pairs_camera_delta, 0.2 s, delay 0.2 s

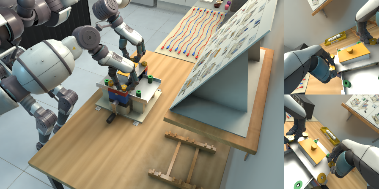R -77 -38 965, -1 72 69, 99 9 -8, 13, tips 10 43 151, 35 73 153, 10 80 154. L -48 -172 1110, -1 72 70, -98 -15 13, 13, tips 27 -42 152, 34 -79 154, 8 -72 152. Base. Camera 1607, 1 -73 -68

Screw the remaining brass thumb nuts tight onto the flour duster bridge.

R: position x=+0 y=+1 z=-2 rotation rx=-0.6 ry=+3.1 rz=+2.8 grip=-13 thumb thumb_x=+20 thumb_y=+22 thumb_z=-7 index index_x=-4 index_y=-9 index_z=-3 middle middle_x=-2 middle_y=-14 middle_z=-5 | L: position x=+0 y=+0 z=-2 rotation rx=-0.7 ry=+2.7 rz=+2.9 grip=-13 thumb thumb_x=-3 thumb_y=-38 thumb_z=-19 index index_x=-4 index_y=+25 index_z=-10 middle middle_x=+0 middle_y=+13 middle_z=-6 | base forward=+0 left=+0 turn_left=-0.1
